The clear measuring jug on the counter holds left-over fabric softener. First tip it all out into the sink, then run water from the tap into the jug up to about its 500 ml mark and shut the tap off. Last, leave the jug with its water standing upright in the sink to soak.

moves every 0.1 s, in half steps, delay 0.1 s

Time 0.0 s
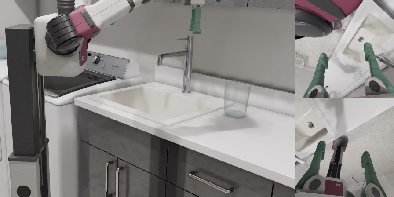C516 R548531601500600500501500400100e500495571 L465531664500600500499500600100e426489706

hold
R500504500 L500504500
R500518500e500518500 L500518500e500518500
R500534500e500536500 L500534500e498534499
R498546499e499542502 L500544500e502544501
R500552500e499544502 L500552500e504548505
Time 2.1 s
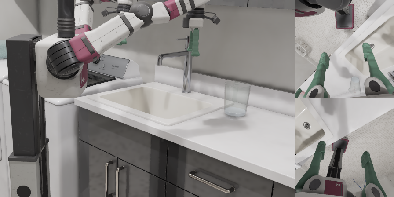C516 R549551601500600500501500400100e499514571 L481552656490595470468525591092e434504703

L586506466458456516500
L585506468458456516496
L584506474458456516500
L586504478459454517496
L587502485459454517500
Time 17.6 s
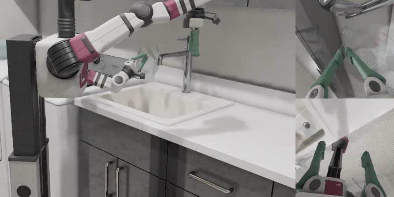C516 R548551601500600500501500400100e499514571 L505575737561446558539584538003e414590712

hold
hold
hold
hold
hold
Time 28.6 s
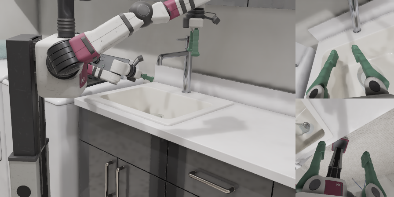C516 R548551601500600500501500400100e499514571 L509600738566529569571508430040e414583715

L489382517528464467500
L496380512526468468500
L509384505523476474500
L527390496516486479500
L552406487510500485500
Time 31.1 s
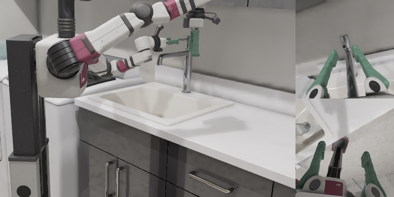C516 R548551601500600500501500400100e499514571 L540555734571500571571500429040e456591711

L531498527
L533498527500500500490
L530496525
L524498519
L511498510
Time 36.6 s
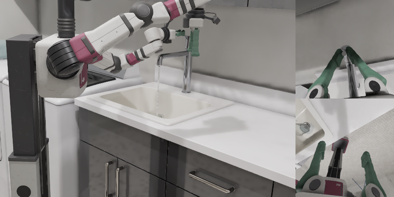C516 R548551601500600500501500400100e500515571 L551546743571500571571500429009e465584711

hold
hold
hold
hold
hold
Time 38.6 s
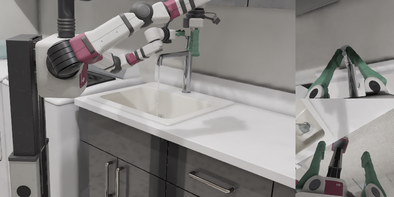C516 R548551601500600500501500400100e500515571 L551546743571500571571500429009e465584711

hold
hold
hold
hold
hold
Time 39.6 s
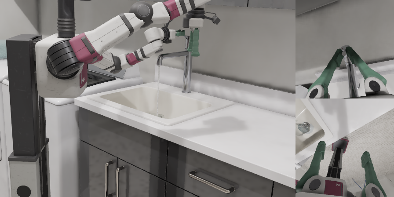C516 R548551601500600500501500400100e500515571 L551546743571500571571500429009e465584711

hold
hold
hold
hold
hold
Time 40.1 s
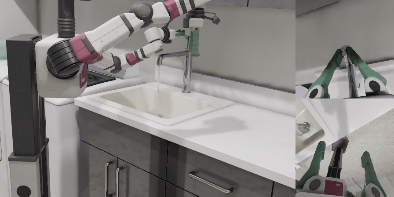C516 R548551601500600500501500400100e500515571 L551546743571500571571500429009e465584711

hold
hold
hold
hold
hold
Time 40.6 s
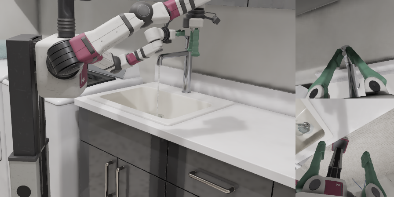C516 R548551601500600500501500400100e500515571 L551546743571500571571500429009e465584711

hold
hold
hold
hold
hold
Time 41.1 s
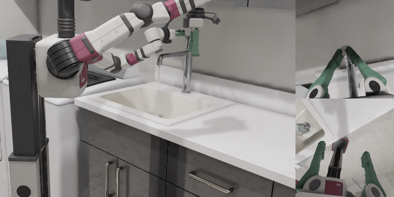C516 R548551601500600500501500400100e500515571 L551546743571500571571500429009e465584711

L497510494
L493522492
L491530491
L493532492
L496530495
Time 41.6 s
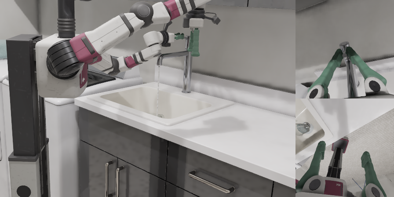C516 R548551601500600500501500400100e500515571 L549551742571499571571500429009e463587711

L496524498
L498514499
hold
hold
hold
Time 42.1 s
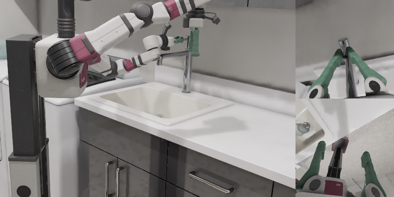C516 R548551601500600500501500400100e500515571 L549554741571499571571500429009e461590710

hold
L500504500499500502521
hold
hold
hold
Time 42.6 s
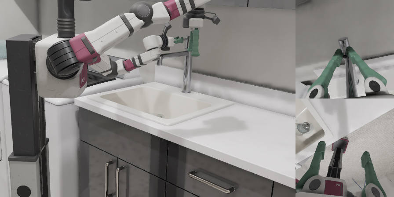C516 R548551601500600500501500400100e500515571 L549555741571500571571500429017e461590710

hold
hold
L496498495500500500507
L482498482
L468498467500500500515
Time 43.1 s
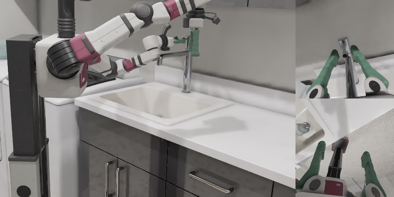C516 R549551601500600500501500400100e500515571 L547555740571500571571500429037e460590710

L454500455502500496500
L444500448506502492523
L436502441516508483500
L431504439524512476520
L428502439529514470500
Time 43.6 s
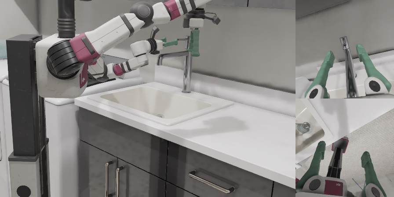C516 R548551601500600500501500400100e500515571 L532555725574484566567500426071e445597710

L432502444527516469509
L448502452524514476500
L467502464517512484500
L485502481509508491500
hold
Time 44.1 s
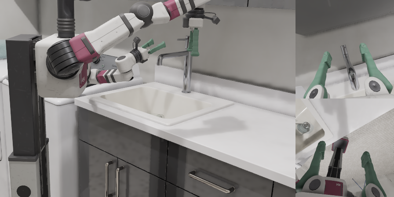C516 R548551601500600500501500400100e500515571 L519556714575459552558503419080e427599709

L501500498
hold
hold
hold
L500500500
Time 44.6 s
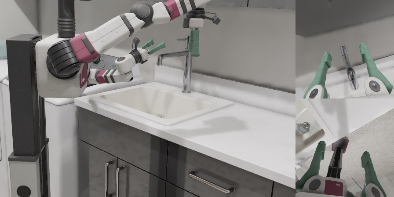C516 R548551601500600500501500400100e500515571 L519556714575459552558503419080e427599709

hold
hold
hold
hold
hold
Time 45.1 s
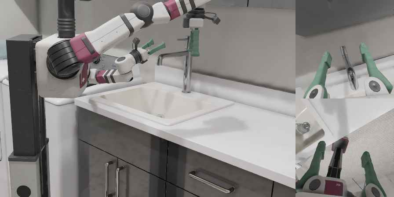C516 R548551601500600500501500400100e500515571 L519556714575459552558503419080e427599709

hold
hold
hold
hold
hold
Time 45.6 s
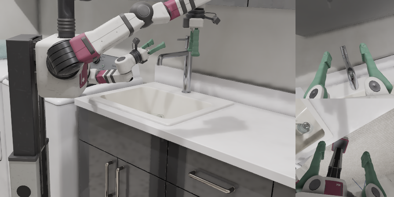C516 R548551601500600500501500400100e500515571 L519556714575459552558503419080e427599709

done
